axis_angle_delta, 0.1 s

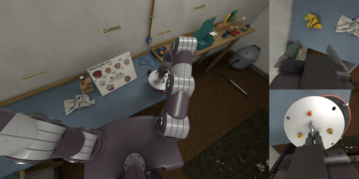R 490 -351 165, 0 0 -100, 27 -96 0, 13. L 233 560 377, 21 46 -86, 30 -87 -39, 94. Base. Camera 9 -14 882, 49 -10 -87, -20 -98 0

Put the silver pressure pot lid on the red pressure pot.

right position: 0.2 -0.6 0.3; gripper: 0.1
left position: 0.0 0.0 0.0
base: 0.0 0.0 0.0
